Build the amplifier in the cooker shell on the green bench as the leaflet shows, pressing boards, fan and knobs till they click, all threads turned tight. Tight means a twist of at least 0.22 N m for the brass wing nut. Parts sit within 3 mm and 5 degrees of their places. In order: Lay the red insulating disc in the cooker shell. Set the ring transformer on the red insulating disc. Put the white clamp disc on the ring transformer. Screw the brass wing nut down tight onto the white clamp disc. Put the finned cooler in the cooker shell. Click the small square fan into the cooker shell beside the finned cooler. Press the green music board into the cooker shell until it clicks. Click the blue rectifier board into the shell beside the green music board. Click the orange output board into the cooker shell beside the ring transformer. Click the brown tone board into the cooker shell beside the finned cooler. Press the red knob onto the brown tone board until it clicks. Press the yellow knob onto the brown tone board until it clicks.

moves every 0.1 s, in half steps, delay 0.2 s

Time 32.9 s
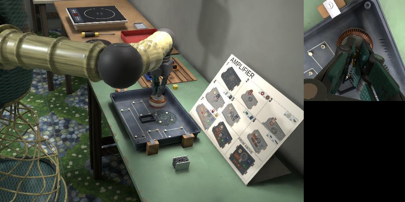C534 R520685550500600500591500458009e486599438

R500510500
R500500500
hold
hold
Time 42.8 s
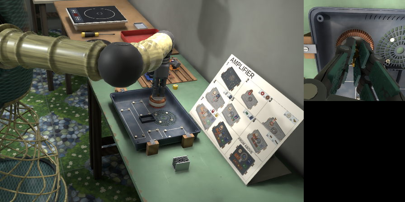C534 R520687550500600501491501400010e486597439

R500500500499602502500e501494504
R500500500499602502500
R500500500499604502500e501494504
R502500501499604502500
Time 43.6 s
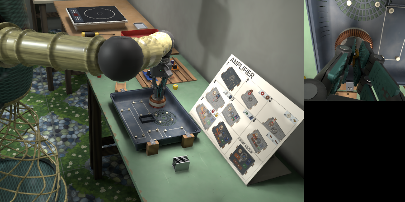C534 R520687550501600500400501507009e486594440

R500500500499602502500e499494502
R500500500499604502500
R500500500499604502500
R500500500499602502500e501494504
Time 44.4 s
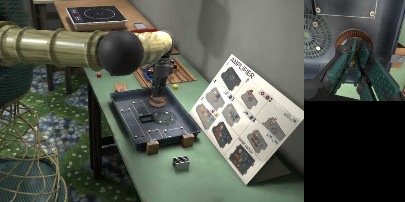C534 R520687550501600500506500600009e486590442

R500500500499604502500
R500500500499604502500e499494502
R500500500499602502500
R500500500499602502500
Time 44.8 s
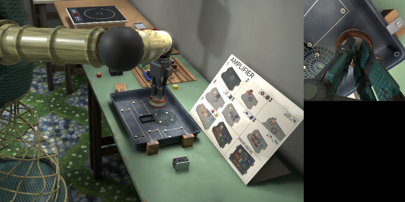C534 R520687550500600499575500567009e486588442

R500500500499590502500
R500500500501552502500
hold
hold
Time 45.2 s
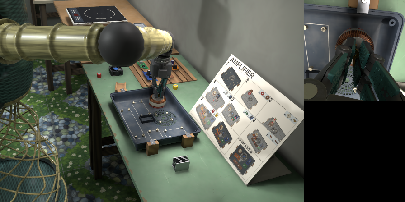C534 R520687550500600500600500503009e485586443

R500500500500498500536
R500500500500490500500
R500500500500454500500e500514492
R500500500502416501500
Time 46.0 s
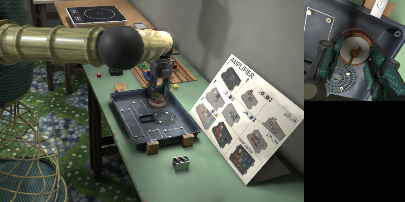C534 R520687550500600500580500560046e486588442

R500500500501398498500
R500500500500398500500
R499500502500398500500
R499500502500398500500e501512496
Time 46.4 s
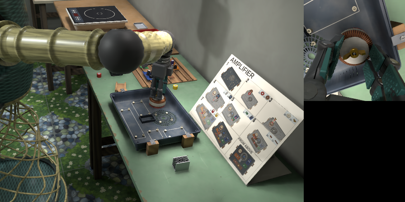C534 R520687550500600500515500599046e486591441

R498500499500396500500
R500500500501396498500
R500500500501398498500
R500498500500398500500e500512494
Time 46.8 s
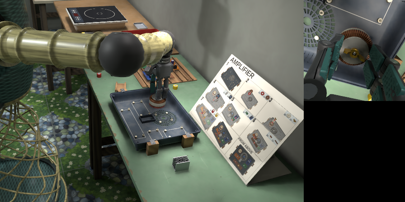C534 R520687550500600499441501581046e486592441

R500498500500398500500
R500500500502396501500
R499500502500396500500
R499500502500398500500e501508498
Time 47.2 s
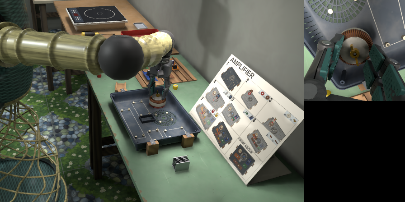C534 R520687550501600500401501516046e486594440

R499500502500398500500
R498500499500398500500
R498498499501398498500e499510496
R499498502501396498500
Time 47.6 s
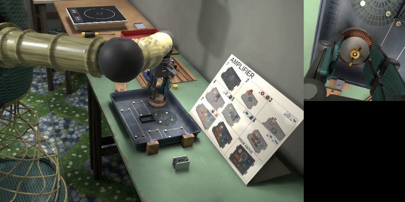C534 R520687550500600500418500443046e486596439

R500500500500396500500
R500500500500398500500
R499500502500398500500e501514496
R499500502500396500500
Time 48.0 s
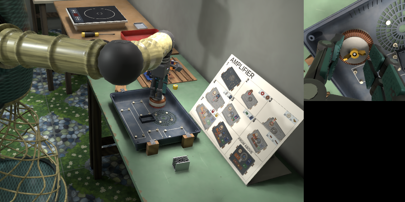C534 R520687550500600500492500400046e486597439

R500500500500398500500
R500500500500398500500
R499500502501396498500
R499500502501408498460
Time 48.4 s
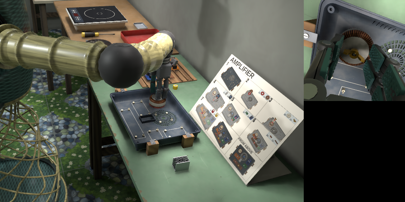C534 R520687550499600500556500417046e486599439

R498500499500446500460
R500500500500494500460e499508496
R500500500500548500468
R500500500500586500500
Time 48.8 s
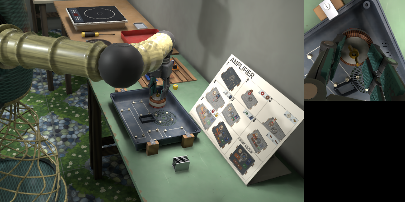C534 R520687550500600500590500456021e486599438

R500500500500602500500
R500500500499606502500e499496498
R500500500499604502500
R500500500499602502500
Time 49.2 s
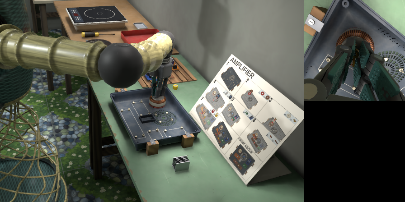C534 R520687550500600501547501412010e486598438

R500500500499602502500e501494504
R500500500499604502500
R500500500499604502500e500498500
R500500500499604502500
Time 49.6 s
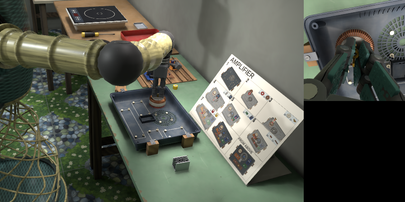C534 R520687550500600501472501404010e486597439

R502500501499602502500
R502500501499602502500e501494504
R502500501499604502500
R500500500499604502500e500498500
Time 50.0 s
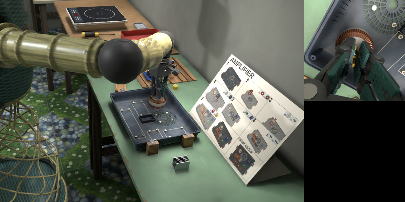C534 R520687550501600500408501460009e486595439

R500500500499604502500
R500500500499604502500
R500500500499604502500
R500500500499602502500e501496504
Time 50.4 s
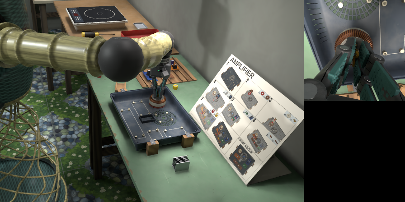C534 R520687550501600500404501527009e486594440

R500500500499602502500
R500500500499604502500
R500500500499604502500e499492502
R500500500499602502500
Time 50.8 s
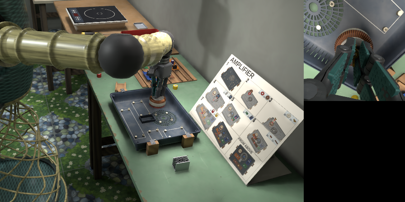C534 R520687550501600500450501587009e486592441

R500500500499602502500e501494504
R500500500499602502500
R500500500499604502500e499494502
R500500500499604502500
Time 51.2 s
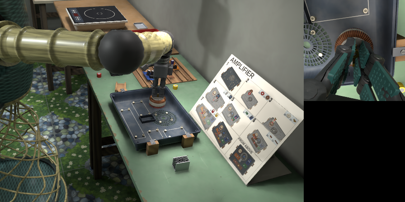C534 R520687550501600500525500597009e486590442

R500500500499604502500
R500500500499602502500e501494504
R500500500499602502500
R500500500499590502500
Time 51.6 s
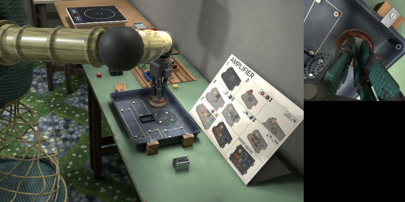C534 R520687550500600499586500551009e486588442

R500500500501552502500
hold
R500500500499502502500
hold
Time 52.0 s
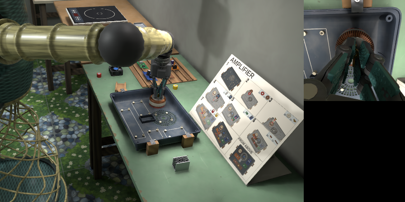C534 R520687550500600500600500502009e485586443

hold
R500500500500498500536
R500500500500490500500
R500500500499454502500
R499500502500418500500e502514499
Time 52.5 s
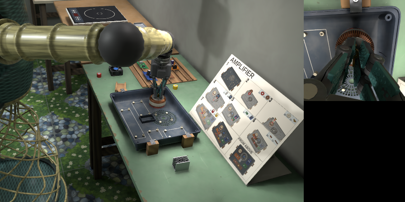C534 R520687550500600500600500505030e485586443

R499500502500400500500
R500500500500398500500
R500498500500398500500
R500498500500398500500e500516492
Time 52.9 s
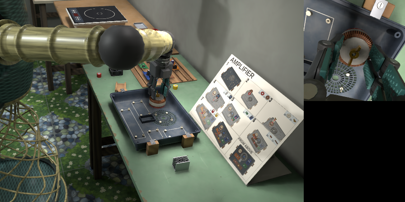C534 R520687550500600499580501560046e486589442

R499498502502396499500
R499502502502396501500
R499500502500398500500
R499498502501398498500
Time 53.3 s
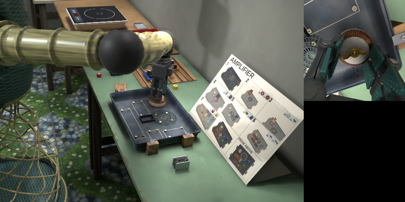C534 R520687550500600500505500600046e486591441

R498498499501396498500e498512491
R499500498500398500500
R500502500500398500500
R501500502500398500500
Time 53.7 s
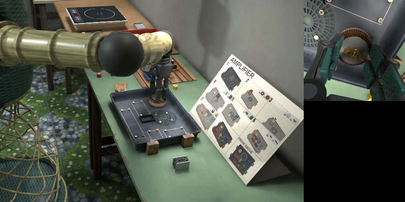C534 R520687550501600500441501581046e486593440

R499500502500396500500
R498500499500396500500e500512494
R500500500502398501500
R500500500502398501500
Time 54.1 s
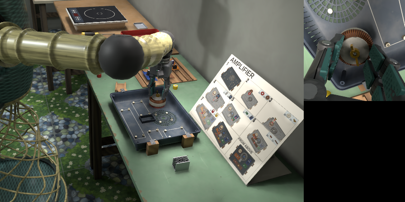C534 R520687550500600500401500516046e486595440

R499498502501396498500
R499498502501396498500e501510498
R499498502500398500500
R500500500500398500500
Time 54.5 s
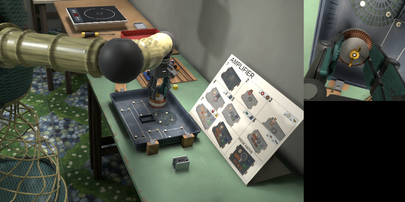C534 R520687550500600500419501442046e486596439

R500500500501398498500
R498500499501398498500e499510496
R498500499500398500500
R500500500500398500500
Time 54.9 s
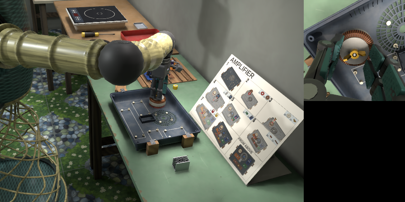C534 R520687550500600501482501402046e486598438

R501498502500396500500
R499500502501396498500e501508498
R499500502501398498500
R500500500500408500460
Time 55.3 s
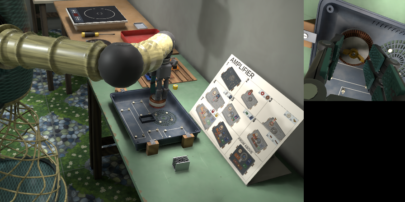C534 R520687550500600500564500423046e486599438

R500500500500446500460
R498500501500494500460
R498500499500548500475e500504500
R500500500500586500500
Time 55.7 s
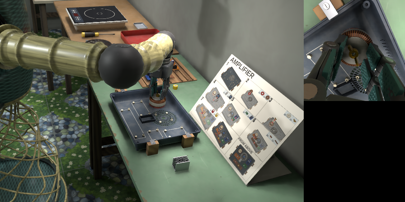C534 R520687550500600500589500455011e486599439

R500500500500602500500
R500500500500604500500e499496498
R500500500499604502500
R500500500499604502500
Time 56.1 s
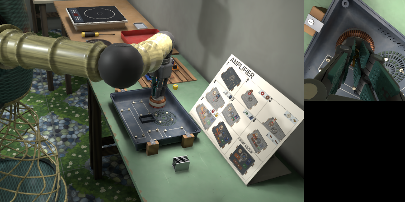C534 R520687550500600500547500412010e486599438

R500500500499602502500e501496504
R500500500499602502500
R500500500499604502500
R500500500499604502500e501494504
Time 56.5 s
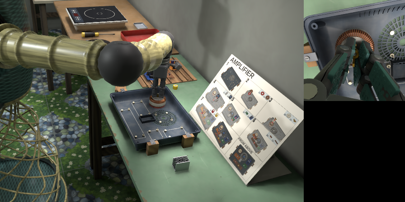C534 R520687550501600501463501407010e486597439

R502500501499602502500
R502500501499604502500e501500502
R502500501499604502500
R500500500499604502500
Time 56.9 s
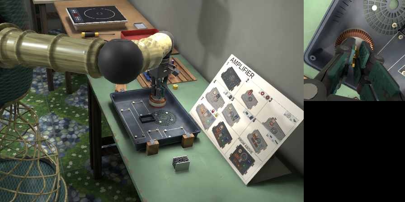C534 R520687550501600500413501451009e486596439

R500500500499604502500
R500500500499604502500e501496504
R500500500499602502500
R500500500499602502500
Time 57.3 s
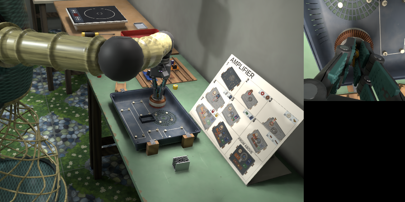C534 R520687550501600500404501527009e486594440

R500500500499604502500e501496504
R500500500499604502500
R500500500499602502500
R500500500499604502500e501494504
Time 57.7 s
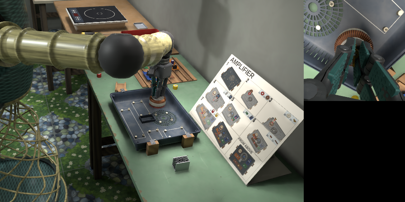C534 R520687550501600500450501587009e486593441

R500500500499604502500
R500500500499602502500
R500500500499602502500e500490506
R500500500499604502500
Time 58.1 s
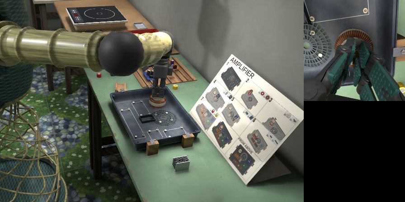C534 R520687550501600500525500597009e486590441

R500500500499604502500e499494502
R500500500499604502500
R500500500501602502500
R500500500501590502500
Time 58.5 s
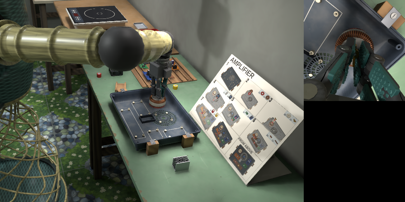C534 R520687550501600499586500551009e486588442

R500500500499552502500e500498500
hold
hold
R500500500499498502536
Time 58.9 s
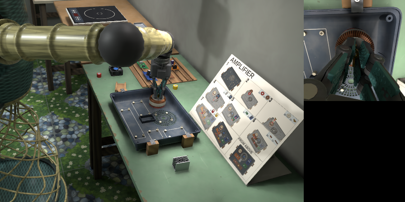C534 R520687550500600500600500502009e486587443

R500500500499490502500
R500500500500454500500
R500500500502416501500
R499500502500400500500e502514494
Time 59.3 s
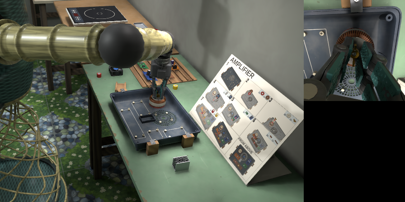C534 R520687550500600500600500509038e486587443

R499500502500398500500
R499500502500398500500
R500498500500396500500
R500498500501396498500e500512494
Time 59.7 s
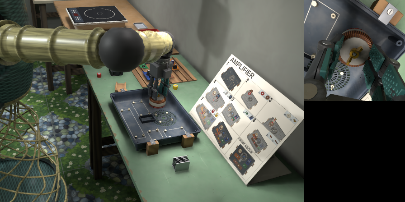C534 R520687550500600500567501574046e486590442

R500500500501398498500
R498502499500398500500
R499498502500398500500
R499498502500398500500e500512494
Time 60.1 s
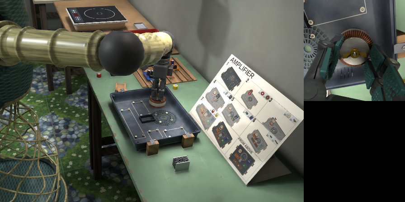C534 R520688550500600499496501600046e486592441

R500498500500396500500
R500502500500396500500
R499500502502398501500
R499500502502398501500e498512491
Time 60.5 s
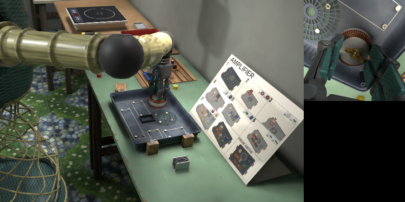C534 R520687550500600499427501568046e486593441

R500498500501398498500
R500500500501398498500
R499498502500396500500
R498500501500396500500e500512494
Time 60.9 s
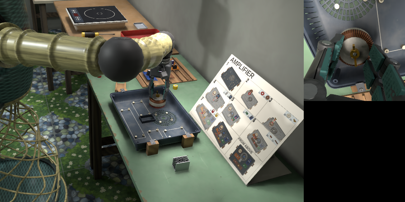C534 R520687550501600500400501497046e486595440

R500500500500398500500
R500500500500398500500
R499500502501398498500
R498500501501398498500e499508496
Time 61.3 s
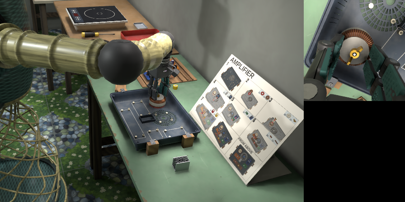C534 R520687550500600500438500421046e486597439

R498500499500398500500
R500500500500396500500
R502498501500396500500e501508498
R499498502501398498500
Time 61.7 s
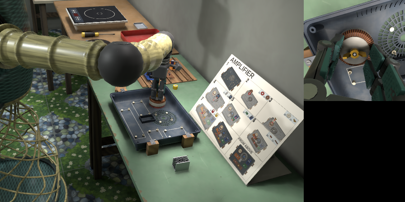C534 R520688550500600500501500400046e486598439

R499500502501398498500
R500500500500396500500
R500500500500408500460
R499500502500446500460e501508498
